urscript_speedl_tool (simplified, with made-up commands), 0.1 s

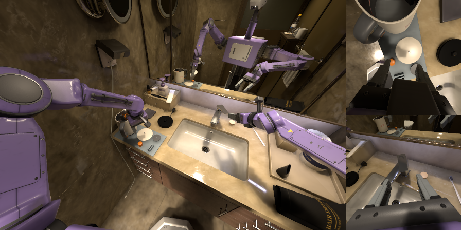R 359 443 476, -9 57 81, 99 0 11, 65. L -193 529 452, -7 99 14, 80 -3 60, 66. Base. Head 7 43. Camera 1472, 0 68 73, 100 0 0

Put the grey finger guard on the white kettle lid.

right: speedl(in_tool([0.000, 0.000, 0.000, 0.00, 0.00, 0.00]), a=5)
right: rq_move(80)
left: speedl(in_tool([-0.086, 0.126, 0.106, 0.13, -0.33, -0.51]), a=5)
left: rq_move(76)
set_base([0.000, 0.000, 0.00])
set_head([0.00, 0.00])
